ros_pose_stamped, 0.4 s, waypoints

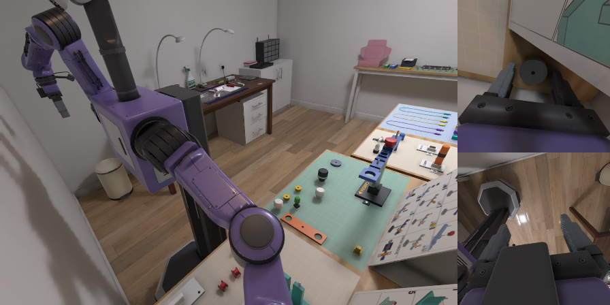R 204 -487 397, 0 0 -100, 0 -100 0, 94. L 309 734 24, 0 0 -100, -10 99 0, 64. Base. Camera 245 695 682, -53 -66 -53, -74 67 -10
right_pose: {position: {x: 0.2041, y: -0.4868, z: 0.3973}, orientation: {x: 1.000, y: 0.000, z: 0.000, w: 0.000}}
right_gripper: {position: 0.0940}
left_pose: {position: {x: 0.3086, y: 0.7341, z: 0.0244}, orientation: {x: 0.052, y: -0.999, z: 0.002, w: 0.002}}
left_gripper: {position: 0.0644}
base: {forward: 0.0000, left: 0.0000, turn_left: 0.000}

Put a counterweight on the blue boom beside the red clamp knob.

right_pose: {position: {x: 0.2042, y: -0.4869, z: 0.3973}, orientation: {x: 1.000, y: 0.000, z: 0.000, w: 0.000}}
left_pose: {position: {x: 0.3093, y: 0.7336, z: 0.0135}, orientation: {x: 0.052, y: -0.999, z: 0.000, w: 0.001}}
base: {forward: 0.0002, left: 0.0000, turn_left: 0.000}
